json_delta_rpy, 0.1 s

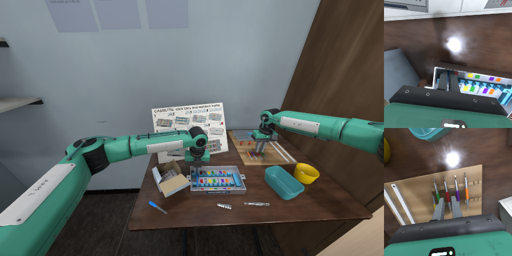R 696 -410 823, 0 0 -100, 1 100 0, 18. L 582 -46 790, 0 0 -100, -2 -100 0, 5. Base. Camera 146 -5 1297, 86 -3 -50, -4 -100 0

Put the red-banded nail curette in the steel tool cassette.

{"right": {"position": {"x": -0.1, "y": 0.1, "z": -6.8}}, "left": {"grip": 0.00}}
